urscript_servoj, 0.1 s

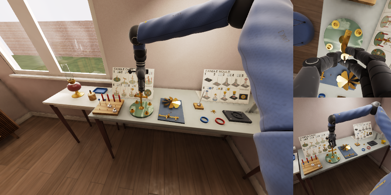R joints 125 20 -117 96 -73 31 168, 783 -56 1006, -1 0 -100, 100 -9 -1, 0, tips 0 -9 176, 15 17 178, -15 4 175. Torso joints 541. Base. Head -7 34. Camera 144 -15 1374, 82 -10 -57, -12 -99 0
servoj([2.1849, 0.3524, -2.0438, 1.6803, -1.2779, 0.5421, 2.9256])
rq_move(255)
set_thumb([0.000, -0.009, 0.176])
set_index([0.015, 0.017, 0.178])
set_middle([-0.015, 0.004, 0.175])
set_torso([0.541])
set_base([0.000, 0.000, 0.0000])
set_head([-0.1247, 0.6000])

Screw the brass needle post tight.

servoj([2.1854, 0.3517, -2.0459, 1.6795, -1.2754, 0.5439, 2.8994])
rq_move(254)
set_thumb([0.000, -0.011, 0.176])
set_index([0.015, 0.020, 0.178])
set_middle([-0.015, 0.007, 0.175])
set_base([0.000, 0.000, -0.0004])
